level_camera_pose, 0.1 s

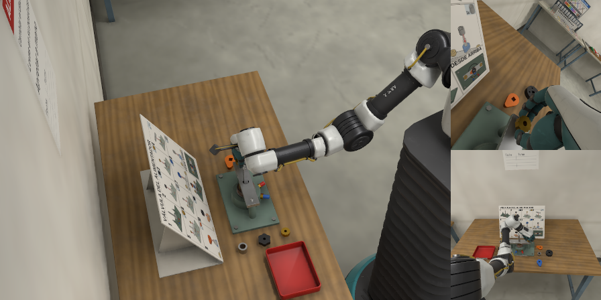R -32 1451 1252, 1 100 0, -22 0 98, 19, tips 16 31 123, 23 64 124, 6 64 124, -10 40 63, -21 40 57. Base. Camera 1562, -4 74 67, 100 5 0
R492863563501600500478500598019t500500500i500500500m500500500r500500500l500500500 B500500500

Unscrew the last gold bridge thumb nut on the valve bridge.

R492862563500600500435500576004t502526490i498486496m500488495r500500498l500500498
